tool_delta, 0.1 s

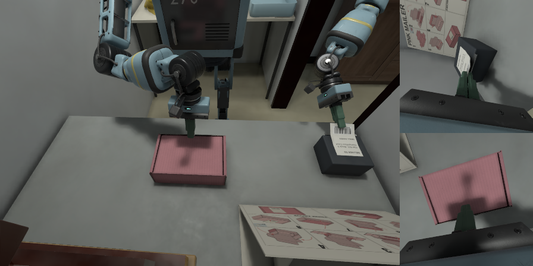R -48 483 362, -3 97 -24, -99 0 11, 0. L 445 512 405, 11 47 -87, 4 88 48, 0. Base. Camera 1390, -3 80 60, 100 4 0

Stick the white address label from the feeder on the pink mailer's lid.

R500500499500500500501 L497487487503500499499 B500500500
